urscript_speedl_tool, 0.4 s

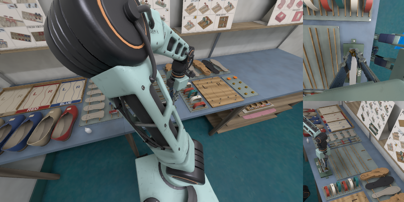R 125 467 404, 0 100 0, 52 0 -85, 16. Base. Camera 552, 0 77 64, 100 0 0

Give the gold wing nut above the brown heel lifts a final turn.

speedl(in_tool([0.000, 0.000, 0.000, 0.00, 0.00, 0.00]), a=5)
rq_move(162)
set_base([0.000, 0.000, 0.000])
